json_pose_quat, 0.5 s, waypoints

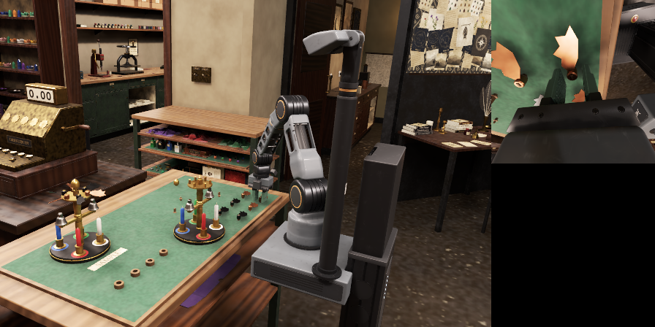R 362 -274 35, 0 0 -100, -100 0 0, 30. Base. Camera -301 1276 731, 41 -86 -30, -90 -44 4
{"arm": {"position": [0.362, -0.274, 0.035], "rotation": [0.000, -0.707, 0.707, 0.001], "gripper": 0.030}, "base": [0.000, 0.000, 0.000]}

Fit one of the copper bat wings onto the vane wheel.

{"arm": {"position": [0.362, -0.274, 0.034], "gripper": 0.000}}
